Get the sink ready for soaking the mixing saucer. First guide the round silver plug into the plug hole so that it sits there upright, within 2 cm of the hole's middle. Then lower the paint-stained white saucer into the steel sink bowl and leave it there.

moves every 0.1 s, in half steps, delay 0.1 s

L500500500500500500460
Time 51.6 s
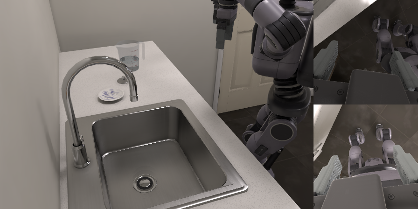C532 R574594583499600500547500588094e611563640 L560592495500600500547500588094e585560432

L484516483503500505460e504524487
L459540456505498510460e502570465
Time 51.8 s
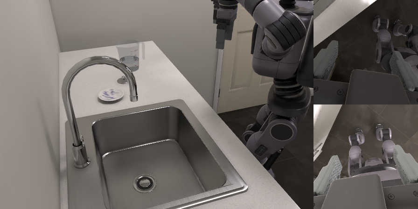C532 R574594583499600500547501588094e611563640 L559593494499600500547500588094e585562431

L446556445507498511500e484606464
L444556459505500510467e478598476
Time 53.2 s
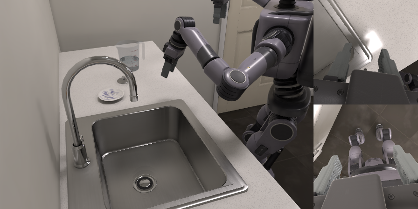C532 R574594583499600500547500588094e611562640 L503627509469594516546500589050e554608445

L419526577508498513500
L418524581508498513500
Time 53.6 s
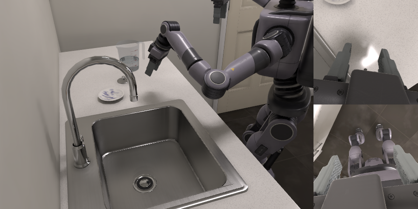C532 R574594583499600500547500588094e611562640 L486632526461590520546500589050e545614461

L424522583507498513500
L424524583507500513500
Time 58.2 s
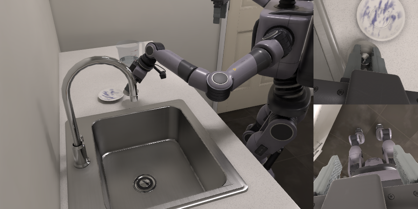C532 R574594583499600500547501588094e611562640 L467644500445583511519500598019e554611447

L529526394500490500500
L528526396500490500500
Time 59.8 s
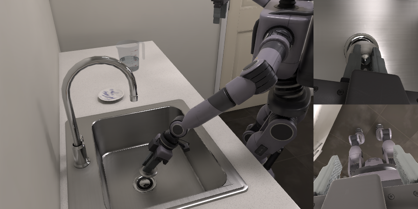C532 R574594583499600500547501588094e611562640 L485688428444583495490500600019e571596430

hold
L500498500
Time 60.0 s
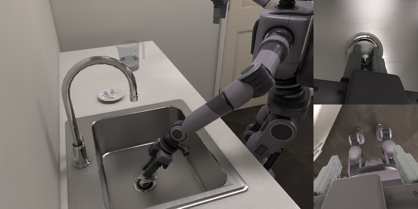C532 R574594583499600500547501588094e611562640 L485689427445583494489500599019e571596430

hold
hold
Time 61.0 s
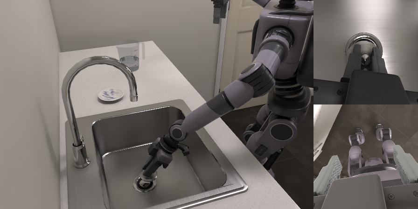C532 R574594583499600500547501588094e611562640 L484690427444583494489500599019e570598430

L482562503
L492538498
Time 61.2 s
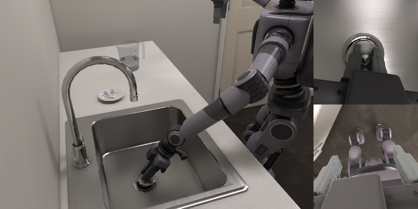C532 R574594583499600500547500588094e611562640 L482698428445583494489500599019e568605432

L501516498
hold
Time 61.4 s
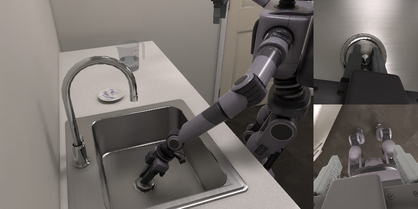C532 R574594583499600500547501588094e611562640 L482700428444583494489500599019e568607433

hold
hold
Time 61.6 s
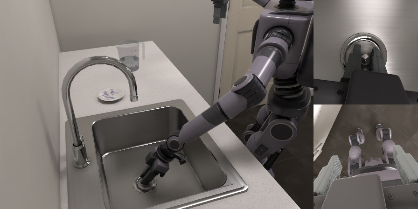C532 R574594583499600500547500588094e611562640 L482700428445583494489500599019e568607433

L500502500
L498506499
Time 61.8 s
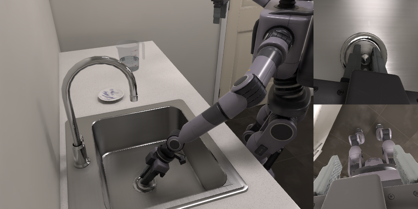C532 R574594583499600500547501588094e611562640 L482700428445583494489500599019e568607433

hold
hold
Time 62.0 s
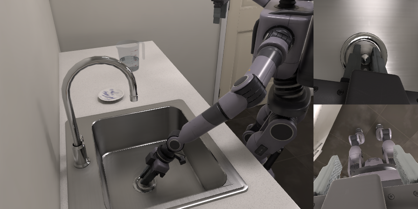C532 R574594583499600500547501588094e611562640 L482700428444583494489500599019e568607433

L500506500
hold
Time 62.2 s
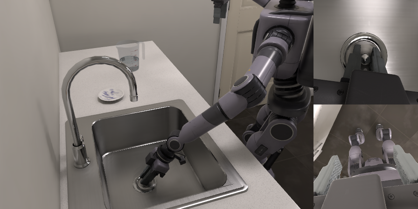C532 R574594583499600500547501588094e611562640 L482700428444583494489500599019e568607433

hold
L500502500500500500521
L500500500
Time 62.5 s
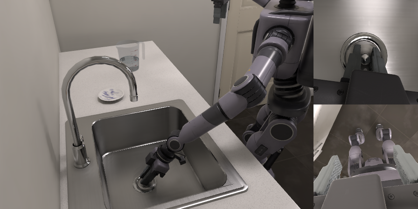C532 R574594583499600500547501588094e611562640 L482700428444583494489500599019e568607433

hold
L500498500
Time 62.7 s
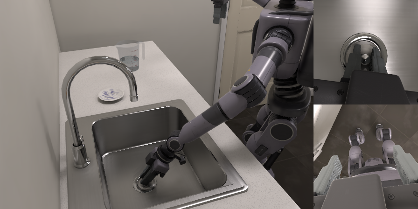C532 R574594583499600500547500588094e611563640 L482700428444583494489500599019e568607433

hold
L500494500
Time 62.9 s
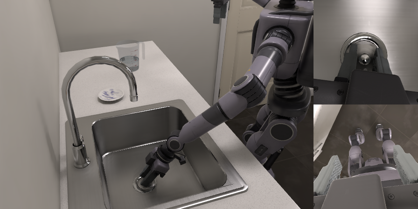C532 R574594583499600500547500588094e611562640 L482700428444583494489500599040e568607433

L510470501
L517440505504498501500
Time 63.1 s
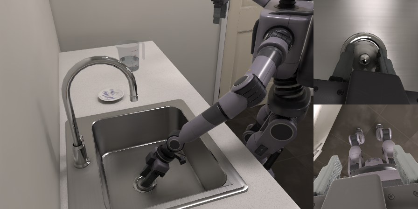C532 R574594583499600500547500588094e611562640 L482699428444583494489500599040e569604432

L512412516512488502500
L497400530522478503500
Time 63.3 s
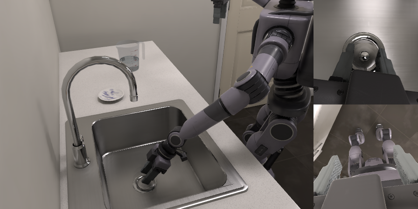C532 R574594583499600500547500588094e611562640 L484691428444583494488499599040e571596430

L479398548529474503500
L466406561530474503500
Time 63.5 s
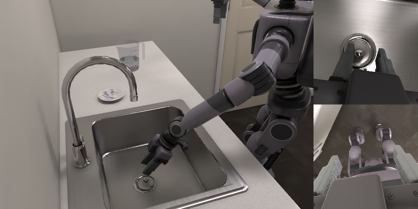C532 R574594583499600500547500588094e611562640 L483681432443582496479490597040e573590429

L459416571530474503500
L455424578531472501500
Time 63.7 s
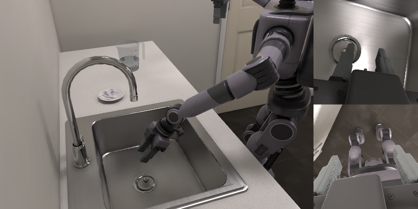C532 R574594583499600500547500588094e611562640 L479671438443582500470479593040e573589429

L457430585531474501500
L459436590529474501500
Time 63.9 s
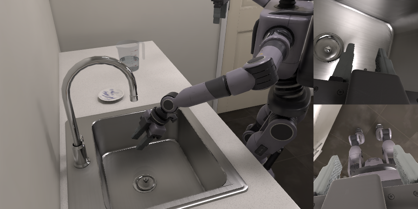C532 R574594583499600500547500588094e611562640 L474663447442581503460469587040e571592429

L462442595529474501500
L467446601529474501500
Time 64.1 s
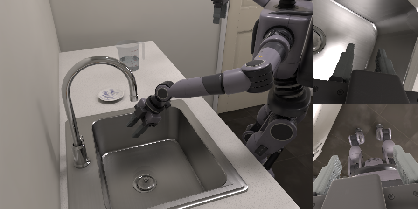C532 R574594583499600500547500588094e611562640 L470656456441581505453460579040e569597431

L474454605530474499500
L479460609530474499500
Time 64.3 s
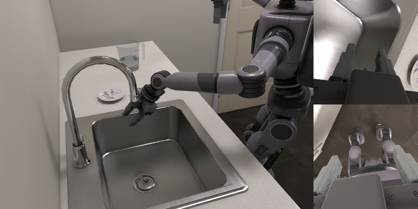C532 R574594583499600500547500588094e611562640 L467651467440580508446453569040e565602434

L486468613530474499500e458536541
L493476615530474499500e462532542
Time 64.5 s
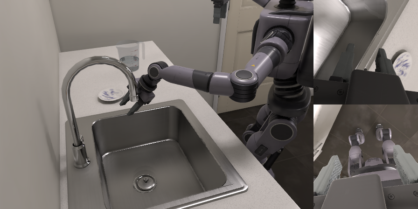C532 R574594583499600500547500588094e611562640 L465647478440579511439446558040e560606439

L501482618530474499500e462536547
L509494614530474497500
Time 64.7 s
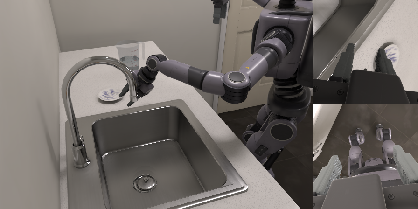C532 R574594583499600500547500588094e611563640 L464644491439578513434441546040e556610444

L509506605528476496500
L508516588524480497500
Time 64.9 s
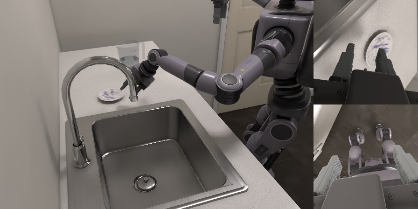C532 R574594583499600500547500588094e611563640 L465644503438577516430437533040e553614449

L505514552515488498500
L502506520
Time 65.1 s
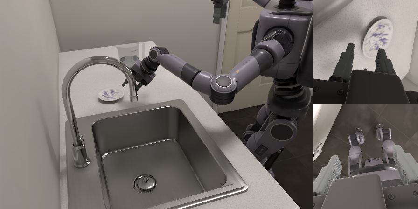C532 R574594583499600500547500588094e611563640 L466645511438576518427436523040e551616452

hold
hold
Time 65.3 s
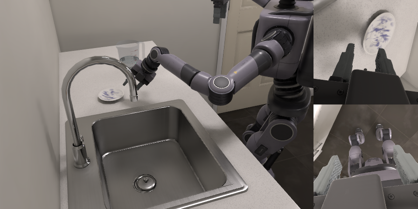C532 R574594583499600500547500588094e611563640 L466645512438576518427435521040e551617452

L470532508501498503492
L443560516503496505500
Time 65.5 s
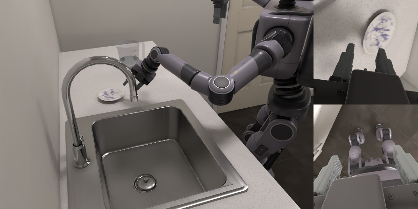C532 R574594583499600500547501588094e611563640 L464647512437576518427434521040e551618454

L445560516501496504500
L463534510
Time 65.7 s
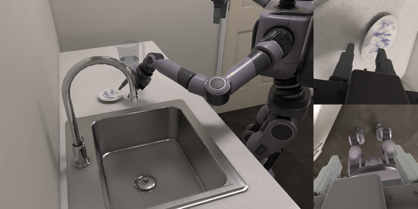C532 R574594583499600500547500588094e611563640 L457655514436575518428434519040e549621459

L473514506
L473504506
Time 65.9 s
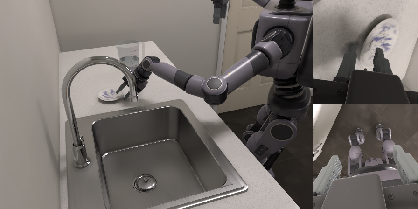C532 R574594583499600500547501588094e611563640 L455656515435574517428433520032e548622461

L480504504
hold
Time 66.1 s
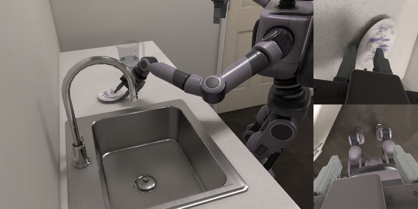C532 R574594583499600500547501588094e611563640 L453656516436575517428433520032e546622463

hold
hold
L497504501500500500468
